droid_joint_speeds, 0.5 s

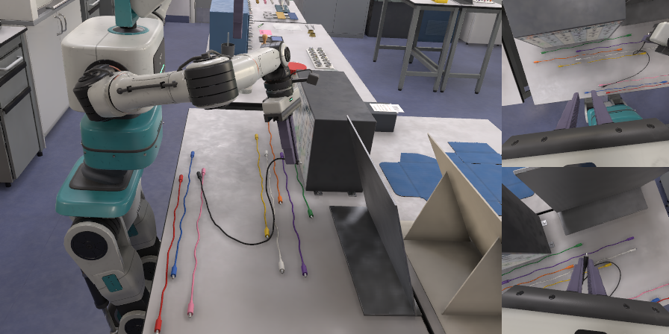R joints 113 35 -104 105 -88 86 -85, 492 -171 1033, 24 -13 -96, -46 -89 1, 10. L joints 153 29 -112 93 143 -101 58, 348 135 1268, 0 0 -100, 0 -100 0, 30. Torso joints 382. Base. Camera 323 -1235 1593, 6 87 -48, 100 -3 5

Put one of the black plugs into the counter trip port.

[-0.28, -0.61, 0.04, -0.36, -0.17, -0.25, -0.40, 1.00, 0.00, 0.00, 0.00, 0.00, 0.00, 0.00, 0.00, 0.77, 0.000, 0.000, 0.000, 0.000]
